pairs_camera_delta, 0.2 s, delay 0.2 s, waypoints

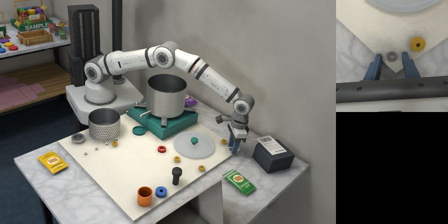R 282 156 1363, -9 83 55, -12 -55 83, 37. Base. Camera 872, 9 -83 -55

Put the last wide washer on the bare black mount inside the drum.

position x=+0 y=+0 z=+0 rotation rx=+0.1 ry=-0.4 rz=-0.2 grip=-22 | base forward=+0 left=+0 turn_left=+0.0
